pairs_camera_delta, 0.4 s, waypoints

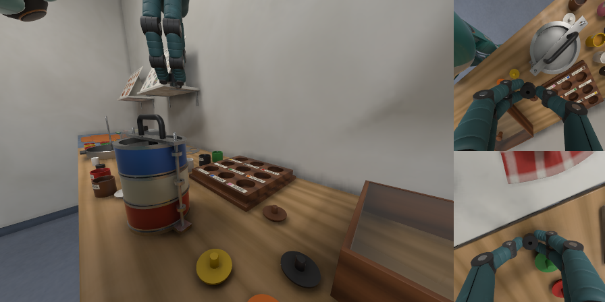R 641 281 -268, 0 97 23, -92 9 -39, 16, tips 0 -18 145, 12 15 147, -12 16 147. L -78 -115 226, -1 97 25, -9 -25 97, 17, tips 0 17 145, 12 -17 147, -12 -17 148. Base. Head 46 14. Camera 229, 0 -97 -25

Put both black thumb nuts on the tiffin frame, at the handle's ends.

R: position x=-23 y=-47 z=+15 rotation rx=+0.0 ry=-7.6 rz=-1.5 grip=-15 thumb thumb_x=+0 thumb_y=+9 thumb_z=-3 index index_x=+0 index_y=-9 index_z=-3 middle middle_x=+0 middle_y=-7 middle_z=-3 | L: position x=+0 y=+0 z=+0 grip=-15 thumb thumb_x=+0 thumb_y=-10 thumb_z=-4 index index_x=+0 index_y=+7 index_z=-2 middle middle_x=+0 middle_y=+10 middle_z=-3 | head pan=-0.1 tilt=+0.0
